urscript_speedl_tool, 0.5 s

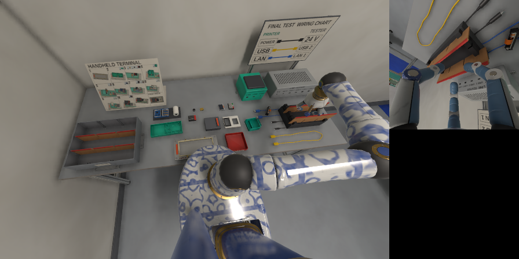R 631 612 445, 38 91 16, -37 -1 93, 44, tips 0 -30 147, 27 15 147, -26 15 147. Base. Head -7 63. Camera 787, 0 89 45, 100 0 0

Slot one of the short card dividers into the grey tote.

speedl(in_tool([-0.121, -0.061, 0.089, 0.20, 0.00, 0.39]), a=5)
rq_move(175)
set_thumb([0.000, 0.000, 0.000])
set_index([0.000, 0.000, 0.000])
set_middle([0.000, 0.000, 0.000])
set_base([0.000, 0.000, 0.000])
set_head([0.00, 0.00])
